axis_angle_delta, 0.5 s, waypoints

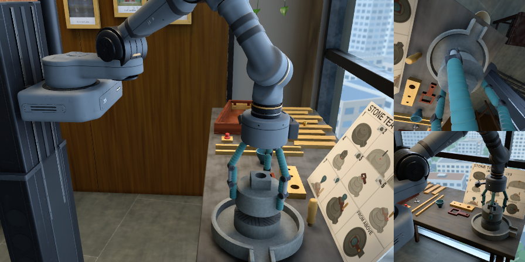R 575 -214 112, 0 1 -100, -35 -94 0, 108. Base. Camera 480 -914 545, -7 93 -37, 100 7 0

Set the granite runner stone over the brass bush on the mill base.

position: -0.1 0.0 -0.7; rotation: -0.44 -0.89 0.13 0.1; gripper: 9.7
